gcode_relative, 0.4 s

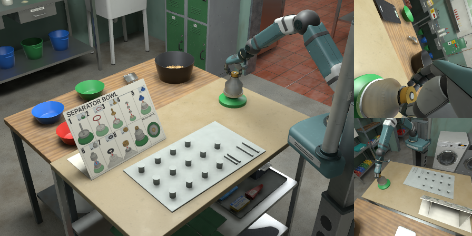R 734 74 169, 19 -30 -94, 85 52 0, 37, tips 15 20 125, 24 73 125, 6 72 126. Base. Camera -883 1121 1158, 76 -34 -55, -41 -91 0

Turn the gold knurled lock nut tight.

G91 G1 X0.0 Y0.0 Z0.0 A0.0 B0.0 C0.0 S21.1
M100 (thumb) 1.1 13.0 -3.4
M100 (index) -0.9 -6.2 -0.8
M100 (middle) 0.1 -7.1 -2.5
